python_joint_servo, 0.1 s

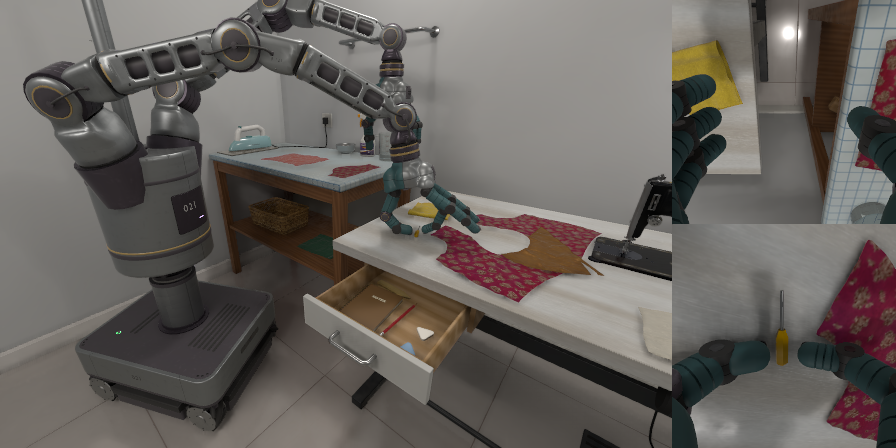R joints -20 79 -15 46 -12 49 29, 954 52 113, 23 -2 -97, 97 -10 23, 26, tips 0 -29 208, 37 164 207, 0 26 210, -37 164 207. L joints 12 44 12 68 -31 70 -19, 820 335 335, 0 0 -100, -89 45 0, 139, tips 0 86 232, 37 -82 235, 0 -82 235, -37 -82 235. Torso joints 44. Camera 943 -834 514, -25 88 -39, 96 27 -2
right.servo_j([-0.352, 1.377, -0.269, 0.802, -0.209, 0.861, 0.505])
right.gripper.move(0.026)
right.move_thumb(0.000, -0.029, 0.208)
right.move_index(0.037, 0.164, 0.207)
right.move_middle(0.000, 0.026, 0.210)
right.move_ring(-0.037, 0.164, 0.207)
left.servo_j([0.214, 0.765, 0.216, 1.195, -0.535, 1.213, -0.336])
left.gripper.move(0.139)
left.move_thumb(0.000, 0.086, 0.232)
left.move_index(0.037, -0.082, 0.235)
left.move_middle(0.000, -0.082, 0.235)
left.move_ring(-0.037, -0.082, 0.235)
torso.move(0.044)

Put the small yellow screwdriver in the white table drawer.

right.servo_j([-0.353, 1.377, -0.270, 0.806, -0.210, 0.856, 0.507])
right.gripper.move(0.017)
right.move_thumb(0.000, -0.024, 0.208)
right.move_index(0.037, 0.163, 0.207)
right.move_middle(0.000, 0.021, 0.210)
right.move_ring(-0.037, 0.163, 0.207)
left.gripper.move(0.140)
left.move_index(0.037, -0.083, 0.235)
left.move_middle(0.000, -0.083, 0.235)
left.move_ring(-0.037, -0.083, 0.235)
